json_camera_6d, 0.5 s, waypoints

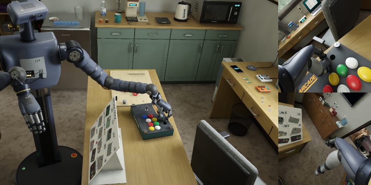R -452 132 1151, -7 83 55, 63 46 -62, 96, tips 15 -12 123, 21 106 124, 4 106 125, -13 107 122, -28 104 102. L 158 168 1686, -10 87 47, -99 -9 -4, 21, tips 13 -25 124, 23 -60 125, 7 -61 124, -11 -43 56, -22 -41 51. Base. Camera 1130, 7 -83 -55
{"right": {"position": [-0.452, 0.132, 1.151], "rotation": [0.773, -0.307, 0.555, 0.631, 0.462, -0.623], "gripper": 0.096, "thumb": [0.015, -0.012, 0.123], "index": [0.021, 0.106, 0.124], "middle": [0.004, 0.106, 0.125], "ring": [-0.013, 0.107, 0.122], "little": [-0.028, 0.104, 0.102]}, "left": {"position": [0.158, 0.168, 1.686], "rotation": [-0.006, 0.476, -0.880, -0.995, -0.092, -0.043], "gripper": 0.021, "thumb": [0.013, -0.025, 0.124], "index": [0.023, -0.060, 0.125], "middle": [0.007, -0.061, 0.124], "ring": [-0.011, -0.043, 0.056], "little": [-0.022, -0.041, 0.051]}, "base": [0.000, 0.000, 0.000]}

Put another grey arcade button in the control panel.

{"right": {"position": [-0.452, 0.133, 1.151], "rotation": [0.773, -0.307, 0.555, 0.631, 0.462, -0.623], "gripper": 0.096, "thumb": [0.015, -0.012, 0.123], "index": [0.021, 0.106, 0.124], "middle": [0.004, 0.106, 0.125], "ring": [-0.013, 0.107, 0.122], "little": [-0.028, 0.104, 0.102]}, "left": {"position": [0.157, 0.162, 1.683], "rotation": [-0.014, 0.533, -0.846, -0.999, -0.050, -0.015], "gripper": 0.031, "thumb": [0.014, -0.019, 0.124], "index": [0.024, -0.068, 0.125], "middle": [0.007, -0.068, 0.125], "ring": [-0.011, -0.043, 0.056], "little": [-0.021, -0.041, 0.052]}, "base": [0.000, 0.000, 0.000]}
